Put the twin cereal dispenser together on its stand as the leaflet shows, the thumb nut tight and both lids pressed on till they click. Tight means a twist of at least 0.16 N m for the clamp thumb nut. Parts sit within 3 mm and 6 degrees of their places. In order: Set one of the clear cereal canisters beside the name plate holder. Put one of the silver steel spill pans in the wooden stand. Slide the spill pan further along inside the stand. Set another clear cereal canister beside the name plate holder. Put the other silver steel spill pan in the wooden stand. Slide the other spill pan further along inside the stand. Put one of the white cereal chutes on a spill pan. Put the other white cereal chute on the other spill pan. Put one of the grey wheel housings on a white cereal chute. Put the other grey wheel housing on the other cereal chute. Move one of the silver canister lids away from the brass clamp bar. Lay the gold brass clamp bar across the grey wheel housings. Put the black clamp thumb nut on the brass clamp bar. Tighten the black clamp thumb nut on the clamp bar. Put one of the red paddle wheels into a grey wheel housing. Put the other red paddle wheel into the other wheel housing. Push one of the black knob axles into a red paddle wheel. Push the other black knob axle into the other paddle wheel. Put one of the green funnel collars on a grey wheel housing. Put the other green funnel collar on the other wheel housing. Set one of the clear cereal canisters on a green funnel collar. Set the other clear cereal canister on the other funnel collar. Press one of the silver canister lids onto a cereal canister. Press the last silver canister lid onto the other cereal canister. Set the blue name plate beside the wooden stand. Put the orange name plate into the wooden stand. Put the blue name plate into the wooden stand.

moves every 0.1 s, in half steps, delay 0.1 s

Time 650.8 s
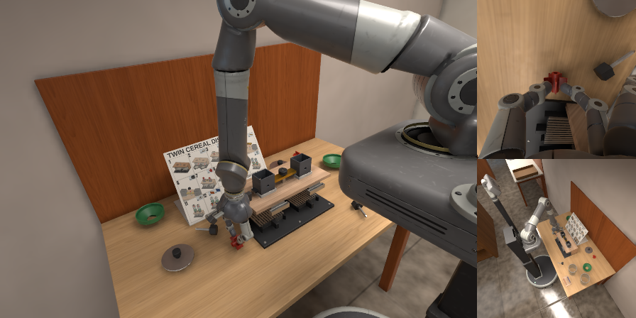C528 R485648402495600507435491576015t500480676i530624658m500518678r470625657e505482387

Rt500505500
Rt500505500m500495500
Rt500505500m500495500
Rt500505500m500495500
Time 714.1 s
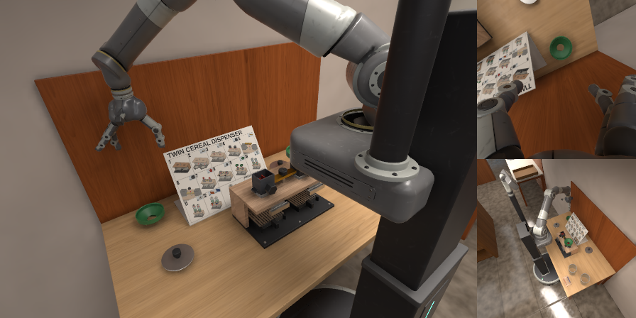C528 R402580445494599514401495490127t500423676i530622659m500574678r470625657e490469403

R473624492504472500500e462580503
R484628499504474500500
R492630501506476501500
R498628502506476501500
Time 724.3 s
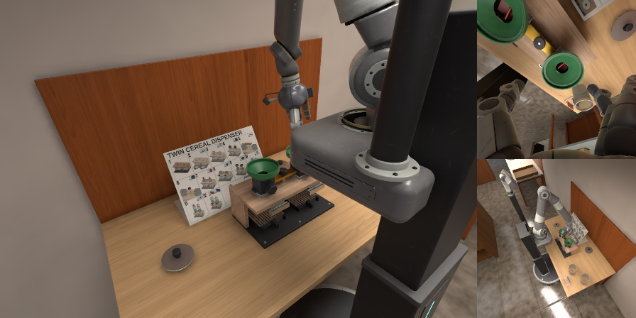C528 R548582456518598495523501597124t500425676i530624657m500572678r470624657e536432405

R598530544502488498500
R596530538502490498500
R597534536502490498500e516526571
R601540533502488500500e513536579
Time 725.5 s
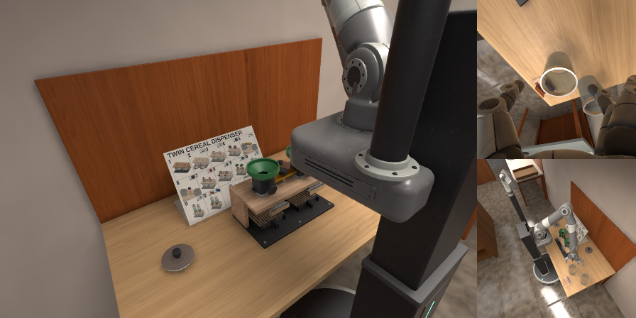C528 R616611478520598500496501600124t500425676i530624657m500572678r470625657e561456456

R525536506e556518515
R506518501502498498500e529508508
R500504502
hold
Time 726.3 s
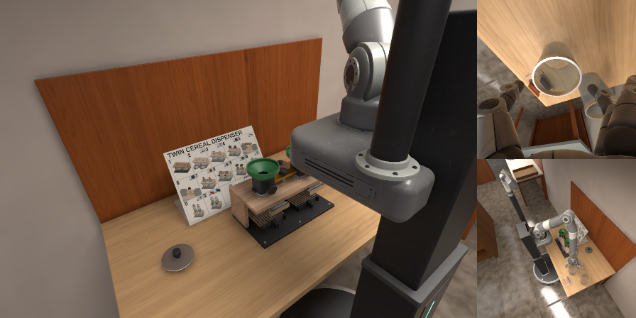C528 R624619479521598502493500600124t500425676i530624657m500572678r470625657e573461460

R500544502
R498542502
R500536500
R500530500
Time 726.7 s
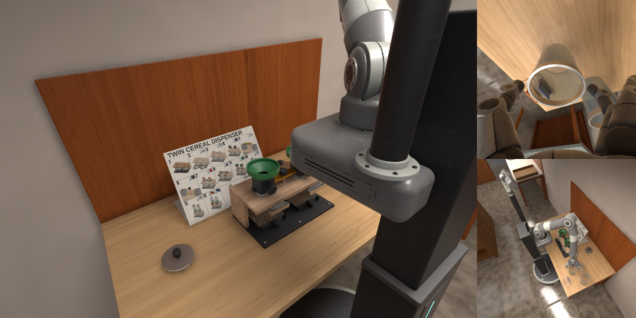C528 R624627479521598501494500600124t500425676i530624657m500572678r470625657e579467464

R498518500
hold
hold
hold
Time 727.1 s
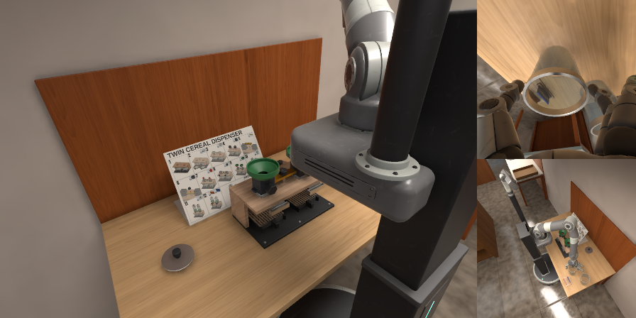C528 R624632480521598501494500600124t500425676i530625657m500572678r470625657e582470466

Rt500504500m500497500
Rt500505500m500496500
hold
Rm500496500
Rt500502500m500496500
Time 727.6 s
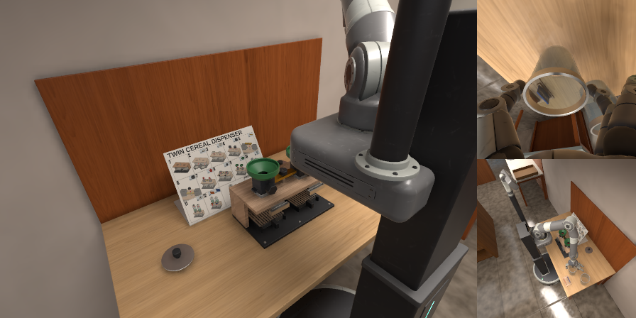C528 R624632480521598502494500600118t500429676i530625657m500569678r470625657e583470466

Rm500496500
Rt500503500m500496500
Rt500503500m500496500
Rt500504500m500496500
Rm500496500
Rt500503500m500496500
Rt500503500m500495500
Rt500504500m500501500
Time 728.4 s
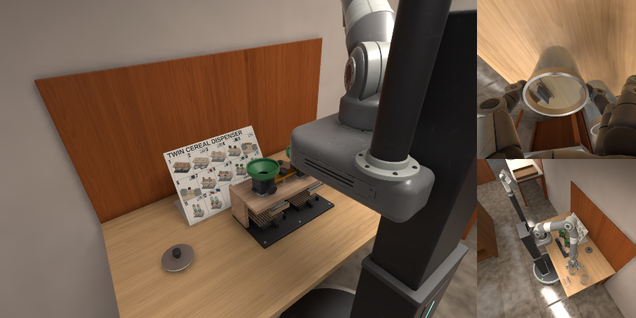C528 R624632480521598502494500600103t500434676i530625657m500560678r470625657e583470466

Rt500499500m500499500
Rt500507500i500498501m500487500r500497503
Rt500516500i500495504m500472498r500493506
R500496500t500524499i500493506m500464495
R500472500i500492506r500492506
R498442500t500524499i500492506m500463495r500492506
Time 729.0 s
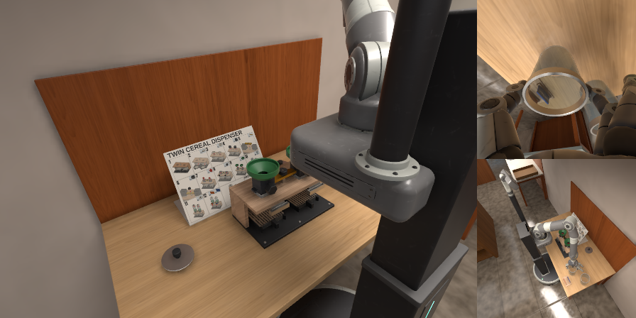C528 R624631480521598502494500600098t500437676i530620661m500558678r470619662e583470465

R488410497i500492506r500492506
R479388494i500492505r500492505
R465384491i500492505m500463494r500492505
R455390488i500492505r500492505e417430421
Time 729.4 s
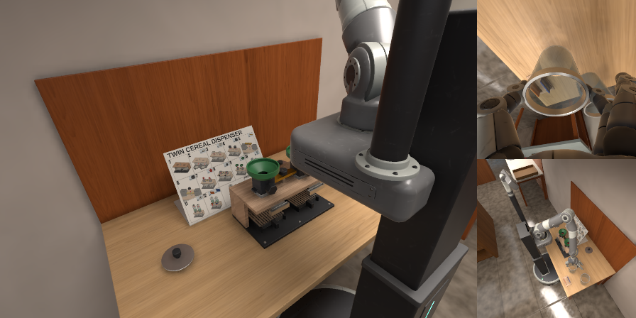C528 R622613479521598502493499600097t500438676i530610668m500558678r470610669e569457457

R444394485i500492505r500492505e438426405
R436396479e452428392
R426400478e467432380
R420406477e491438376
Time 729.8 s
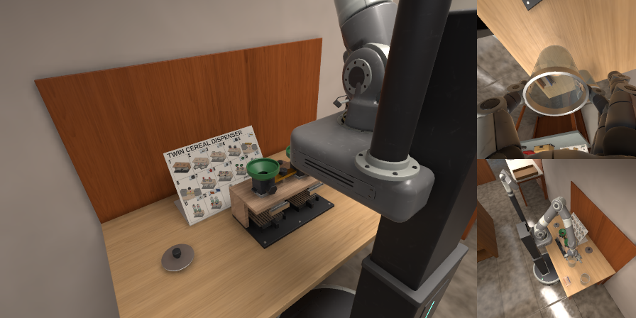C528 R610589476520598503493499600096t500438676i530601674m500557678r470601674e555440436

R411416474e517446374
R403428472e544456384
R395440471e552468403
R389452470e542482424
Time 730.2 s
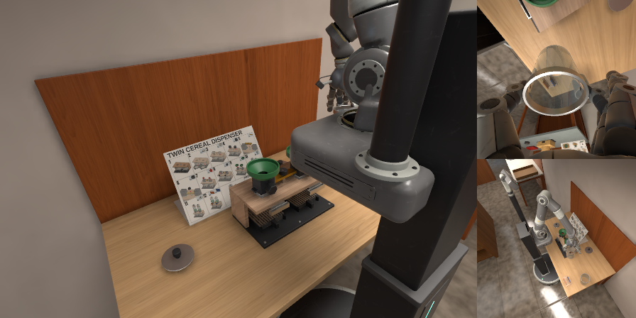C528 R590571470520598503493499600096t500438676i530599675m500557678r470599675e559427407

R383468470e526492452
R379480468
R381492466
R389506468
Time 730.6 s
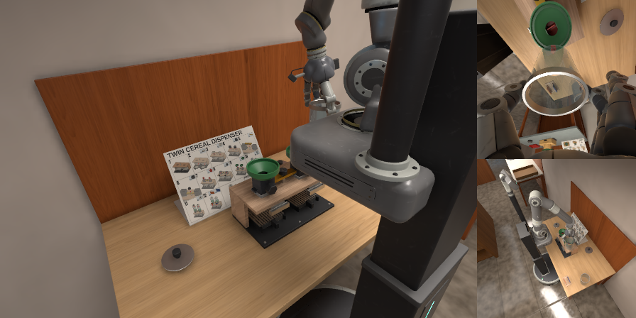C528 R565563463521598502494499600096t500437676i530599675m500556678r470599675e566424395

R424522479
R461534489
R486526497
hold
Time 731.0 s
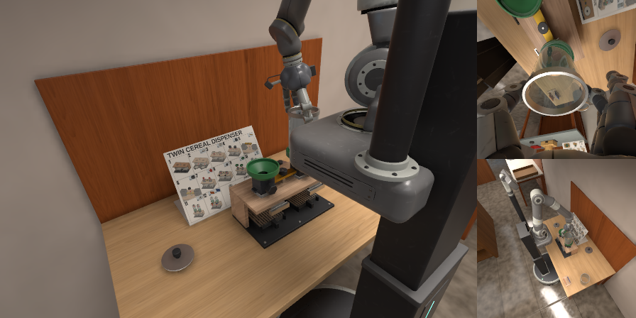C528 R548567458522598502494500600096t500437676i530599675m500556678r470599675e558425397

hold
hold
hold
hold
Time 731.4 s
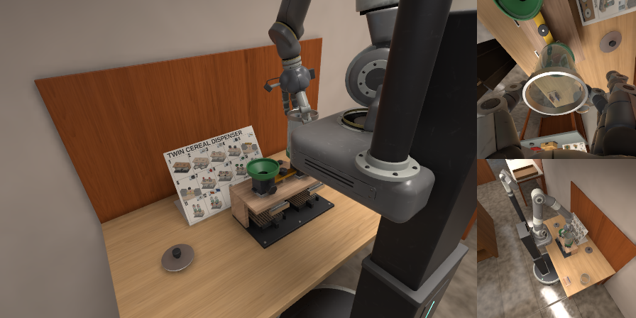C528 R548568458521598502494500600096t500437676i530599675m500556678r470599675e557425398

hold
R502500502502502502500
R502502502504502502500
R502508502504500502500
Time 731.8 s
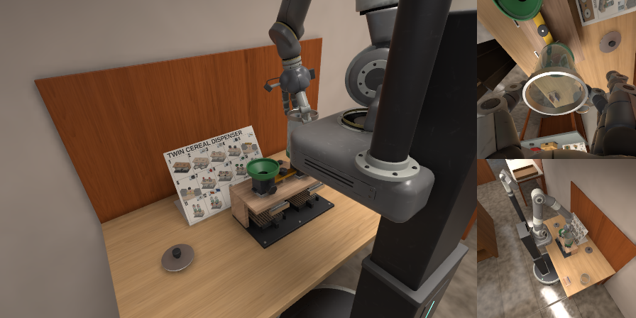C528 R548568458521598502494499600096t500437676i530599675m500556678r470599675e557425398

R500514500
R498518500
R498516500
R500508498
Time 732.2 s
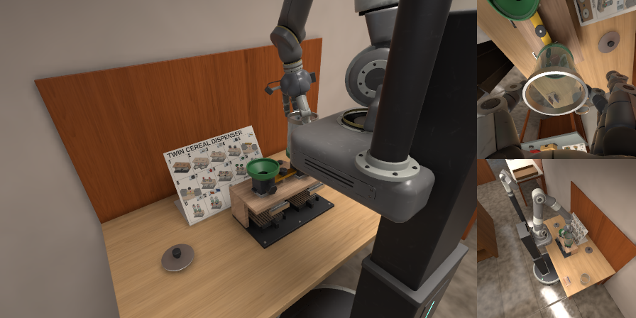C528 R548571458520598504494497600096t500437676i530599675m500556678r470599675e555426399

hold
hold
R500504500
Rt500518500m500473498
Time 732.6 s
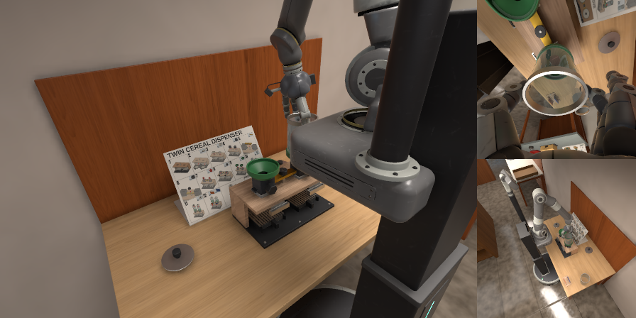C528 R548572458520598504494497600096t500437676i530599675m500556678r470599675e555426399

R502504500t500506500m500491500
R502506500t500499500m500501500
Rt500498500m500502500
R500502500t500497501m500502500
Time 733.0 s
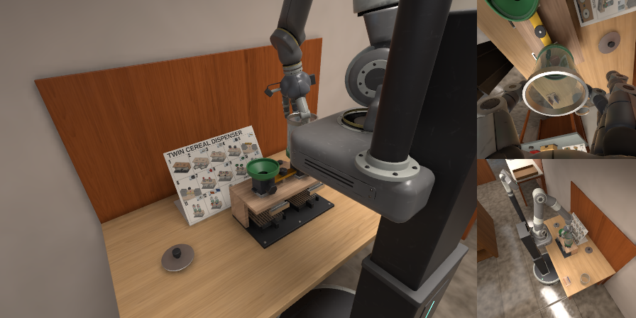C528 R548573458519598504494497600099t500436676i530599675m500558678r470599675e554426400

Rt500496501m500503500
R500492500t500488501i500512492m500515500r500512492
R500470500t500488500i500515491m500513500r500518488
R504444502t500492499i500516490m500509500r500519487
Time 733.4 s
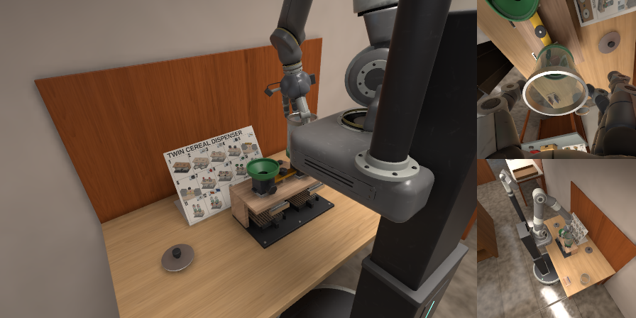C528 R548571458520598504494497600116t500428677i530605672m500568678r470605671e555426399

R521428510t500498499i500514490r500514490
R542432524t500502499i500507494r500508493
R570468542i500505496r500505496
R593510558t500502500i500505496
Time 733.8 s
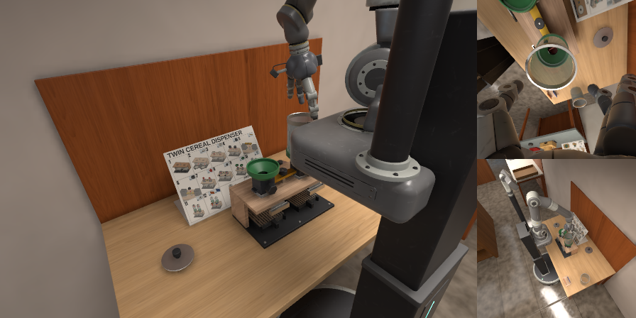C528 R554557462519598505494496600125t500424676i530619662m500572678r470622659e568423391

R602532563498502498500
R602538563i500504496
R604542559500500498500
R604546559
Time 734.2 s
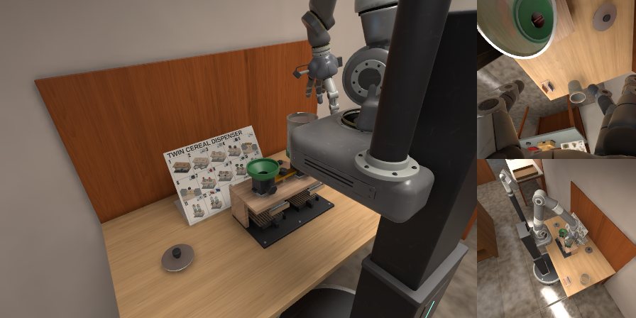C528 R573563474519598503495498600124t500426676i530623659m500573678r470625657e561425402

R602552561
R600556560
R597558558502500498500
R595560556
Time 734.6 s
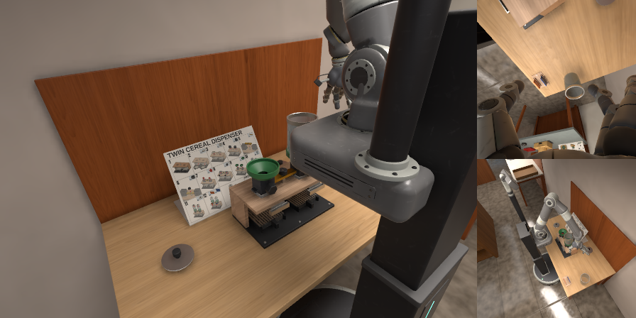C528 R598576488520598502495499600124t500425676i530624657m500573678r470624657e556433424

R593564554
R593568554502500500500
R593570554
R589572554
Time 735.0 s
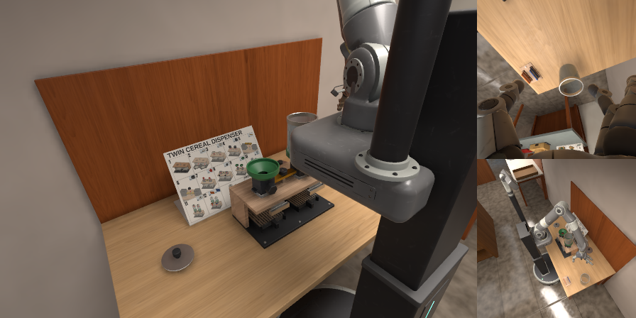C528 R619590500520598501495500600124t500425676i530624657m500573678r470624657e565446446

R589572552
R587572553502500500500
R585572551
R576570546
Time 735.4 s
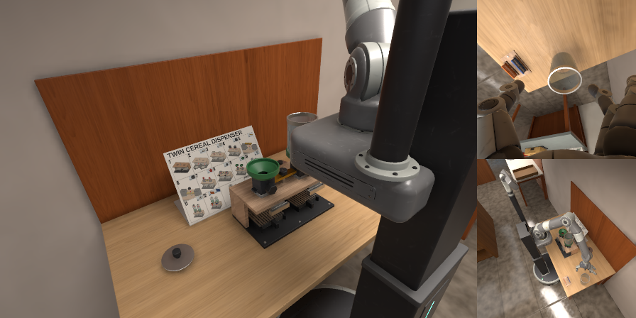C528 R639606512520598500495501600124t500425676i530624657m500573678r470624657e579462461

R553560532
R527548516
R508526505
R500508502
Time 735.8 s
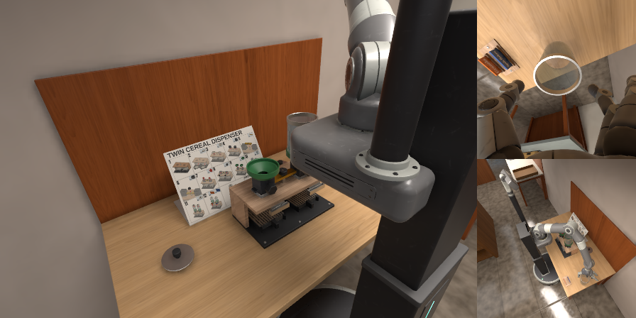C528 R649618518520598500495501600124t500425676i530624657m500573678r470624657e590476468

hold
hold
hold
R498520500
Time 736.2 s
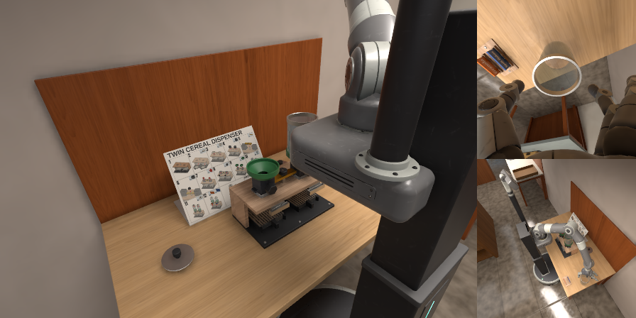C528 R649618518520598501495500600124t500425676i530624657m500573678r470624657e590477468

R498538500502500498500
R500546500
R500542500e499532514
R500538498
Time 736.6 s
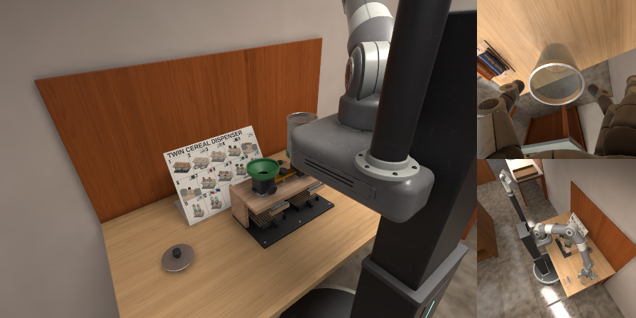C528 R648625518521598502495499600124t500425676i530624657m500573678r470624657e591482470

R500532500
R500518502
R500506500
hold
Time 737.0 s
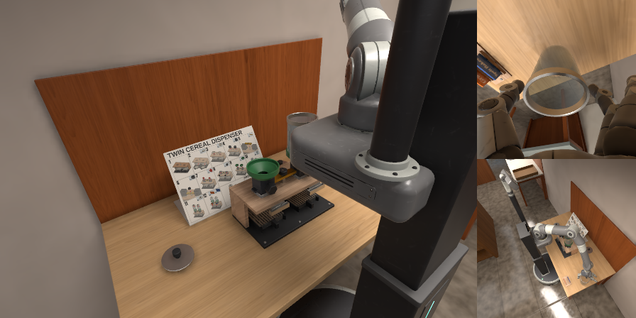C528 R649632518521598502495499600124t500425676i530624657m500573678r470624657e591487472

hold
Rt500504500m500495500
Rt500505500
Rm500495500
Rt500503500m500494500
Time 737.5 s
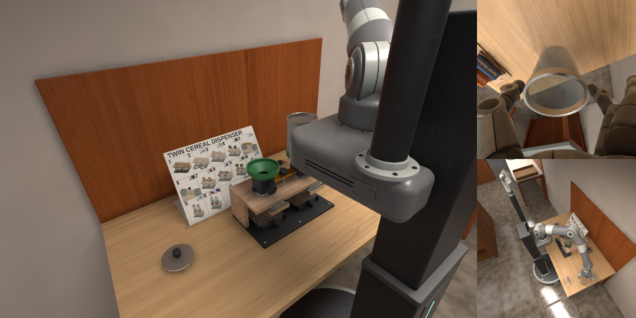C528 R649632518521598502495499600118t500428676i530624657m500569678r470624657e591487472

Rm500494500
Rt500502500m500494500
Rt500503500m500494500
Rt500504500m500494500
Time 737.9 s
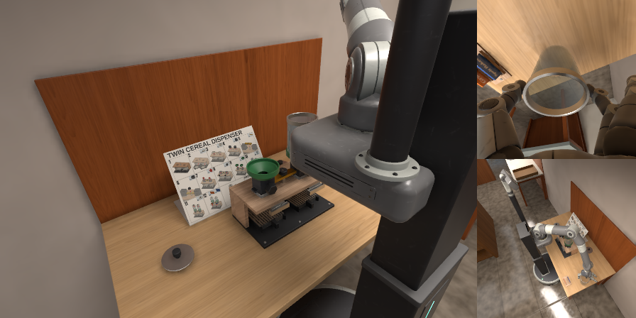C528 R648632518521598502495499600110t500430676i530624657m500563678r470624657e591487472

Rt500504500m500494500
Rt500504500m500499500
Rt500504500m500501500
Rm500493500
Rt500511501i500495505m500478499r500497503
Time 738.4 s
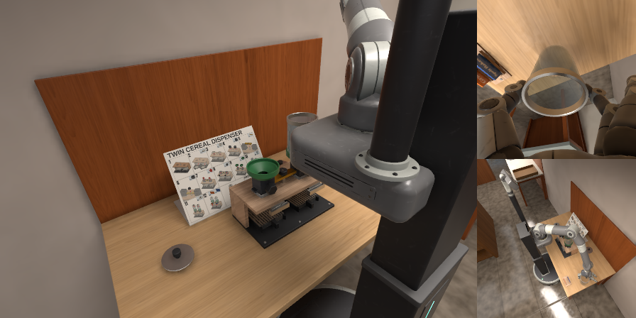C528 R648632518521598502495499600101t500435676i530624657m500559678r470624657e591487472

Rt500520500i500493506m500465496r500493506
R500494500t500523500i500493506m500463495r500492506
R500472498t500524499i500492506m500462494r500492506
R500444498i500492506r500492506
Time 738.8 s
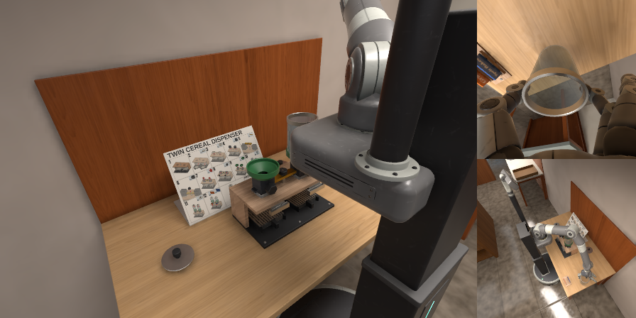C528 R648631518521598502495499600096t500437676i530618663m500556678r470617663e591487472

R498408498i500492506r500492505
R494384497i500492505m500462494r500492505
R487374493i500492505r500492505
R483374487i500494504r500492505
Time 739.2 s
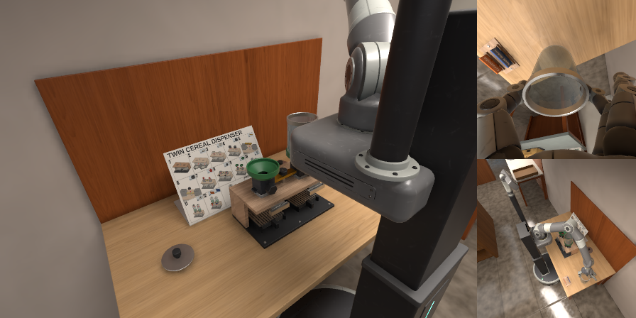C528 R648610517521598503495498600096t500438676i530608670m500557678r470607670e588473467

R477376484i500493504r500492505
R470378481i500496502r500494503
R460382475
R451386470i500498501r500498501
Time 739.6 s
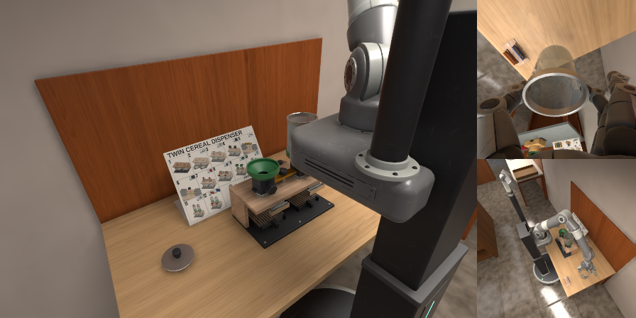C528 R643586514521598503495498600096t500438676i530601674m500557678r470599675e580454454

R443390465i500497501r500497501
R434398460
R424408452
R417416449i500497501r500499500
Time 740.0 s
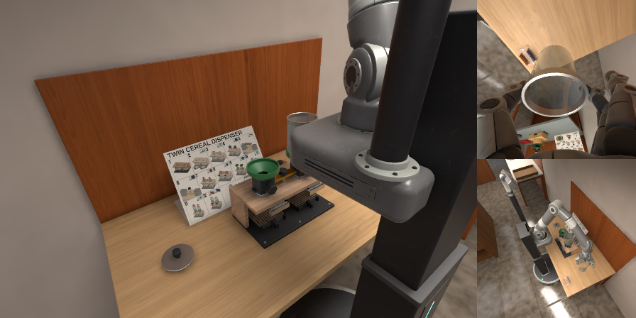C528 R629560505521598503495498600096t500437676i530597675m500556678r470595676e571439436

R411426446
R407434442496500500500
R404440440
R402446440
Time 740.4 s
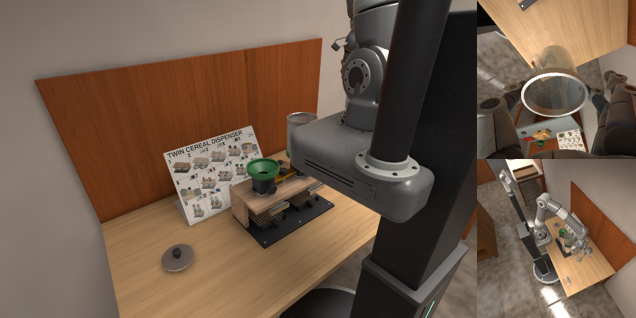C528 R611545494521598503494498600096t500436676i530595676m500555678r470594676e566428413

R398452439498500500500
R396456437
R394462435
R394468435
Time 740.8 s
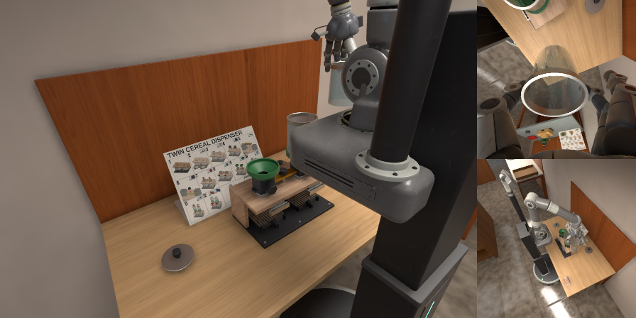C528 R590535481522598504494498600096t500436676i530595676m500555678r470594676e573423390

R392474435
R392480435
R390488433
R390494433
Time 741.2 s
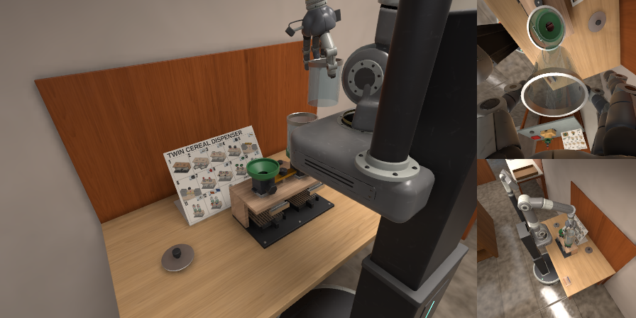C528 R563529465522598503494498600096t500436676i530595676m500555678r470594676e580424377

R390500433
R390508433
R390518433
R392528435
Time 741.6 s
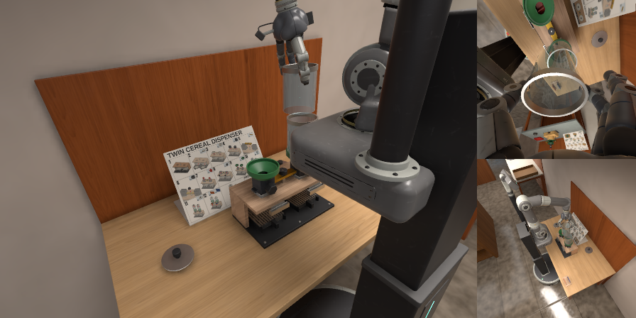C528 R539530450522598503494498600096t500436676i530595676m500555678r470594676e580424375

R398542439
R405558442
R417580451498498502500
R434598460
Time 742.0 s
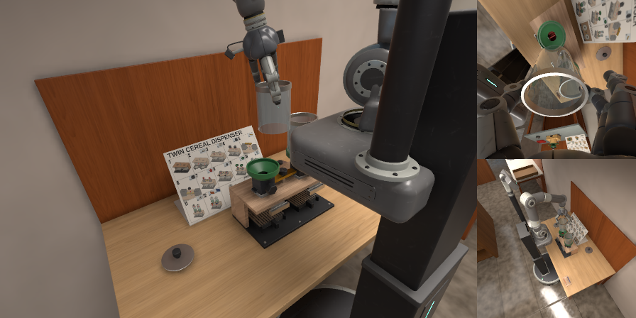C528 R518540437522597503494498600096t500436676i530595676m500555678r470594676e572423382

R458610474
R479608488
R492588495
R498560498
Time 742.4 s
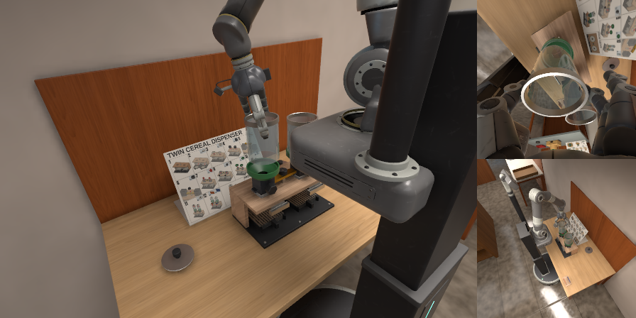C528 R510564432523597502494499600096t500436676i530595676m500555678r470594676e555425394

R500530498
hold
hold
hold
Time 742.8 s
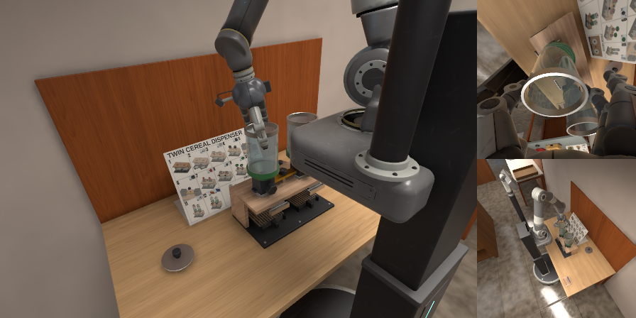C528 R510570432522598502494499600096t500436676i530595676m500555678r470594676e550427398

hold
R500498504502500502500
R501500508
R501506506502500500500
R500514504
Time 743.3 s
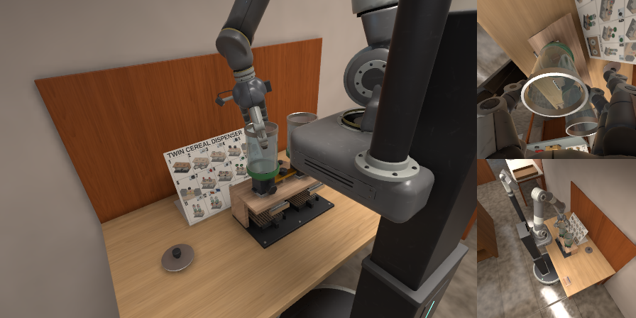C528 R510570433521598503494498600096t500436676i530595676m500555678r470594676e550426398

R500516500
R502514498
R502508498
R502502500
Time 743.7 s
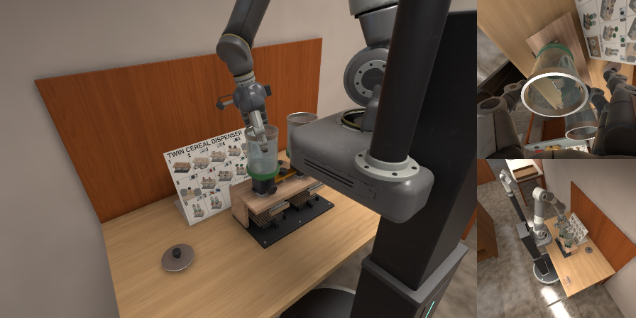C528 R510573433521598504494497600096t500436676i530595676m500555678r470594676e547427399

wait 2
R500502500t500518500m500472497
R500504500t500506501m500490500
R500502500t500499500m500501500
Rt500498500m500502500
R500500500t500497500m500503500
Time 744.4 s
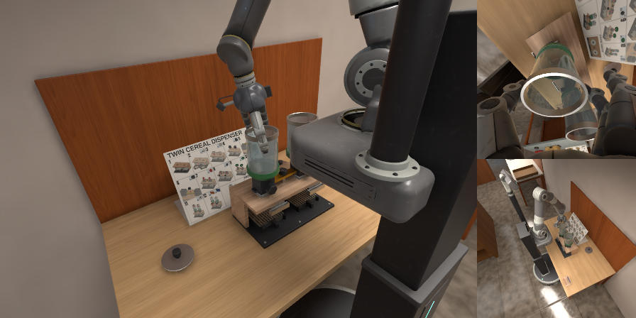C528 R510573433521598504494497600097t500435676i530595676m500556678r470594676e547427399

R500494500t500496500m500504500
R500470500t500489501i500514492m500514500r500514493
R500448500t500491500i500517491m500512500r500517491
R502442498t500495500i500517490r500517490
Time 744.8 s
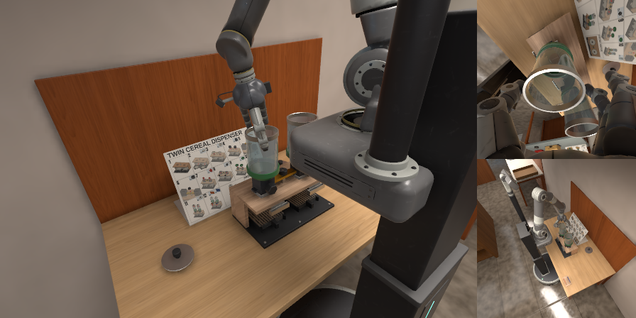C528 R510570433521598504493497600110t500430676i530597675m500562678r470597675e550427398

R500448500t500500499i500514490r500516489
R498470500t500503500i500513490r500513490
R500492500r500510492
Rt500502500i500506495
